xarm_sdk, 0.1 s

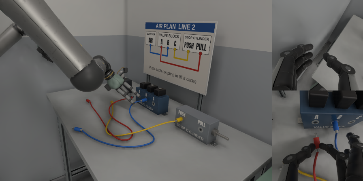R 606 -261 61, 45 -40 -80, -42 -88 20, 7, tips 0 -14 144, 23 78 145, 0 11 146, -23 78 145. L 578 275 213, 63 11 -77, 16 -99 -1, 24, tips 0 22 145, 23 -20 147, 0 -20 147, -23 -20 147. Base. Camera -153 -786 431, 80 50 -34, 53 -85 2
right.set_servo_cartesian([606.2, -261.1, 60.6, 165.7, -34.8, -17.4])
right.set_gripper_position(48)
right.move_thumb(0.0, -14.0, 143.5)
right.move_index(23.0, 78.0, 145.2)
right.move_middle(0.0, 10.8, 145.8)
right.move_ring(-23.0, 77.9, 144.7)
left.set_servo_cartesian([577.8, 275.4, 212.8, -179.5, -39.9, 8.9])
left.set_gripper_position(165)
left.move_thumb(0.0, 22.2, 145.2)
left.move_index(23.0, -19.9, 146.6)
left.move_middle(0.0, -19.9, 146.6)
left.move_ring(-23.0, -19.9, 146.6)
base.move(0.0, 0.0, 0.0)

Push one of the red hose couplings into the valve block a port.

right.set_servo_cartesian([611.0, -263.6, 60.7, 165.6, -34.8, -17.9])
right.set_gripper_position(0)
right.move_thumb(0.0, 15.2, 126.2)
right.move_index(23.0, 78.0, 145.3)
right.move_middle(0.0, -32.2, 112.8)
right.move_ring(-23.0, 77.8, 144.7)
left.set_servo_cartesian([578.0, 275.4, 212.9, -179.5, -39.9, 8.9])
left.set_gripper_position(168)
left.move_thumb(0.0, 22.6, 145.3)
left.move_index(23.0, -20.3, 146.7)
left.move_middle(0.0, -20.3, 146.7)
left.move_ring(-23.0, -20.3, 146.7)
base.move(0.0, 0.1, 0.0)
